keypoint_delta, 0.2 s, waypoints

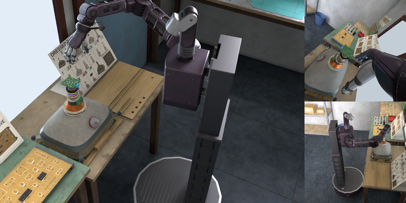R -289 964 1262, 0 100 -1, -58 -1 -82, 81, tips 13 -11 103, 18 88 105, 3 89 105, -11 90 102, -23 88 86. Base. Camera 2067, 2 70 72, 100 -3 0

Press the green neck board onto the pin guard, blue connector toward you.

R507507544510499493490500509t500500500i500501500m500500500r500500500l500500501 B500500500
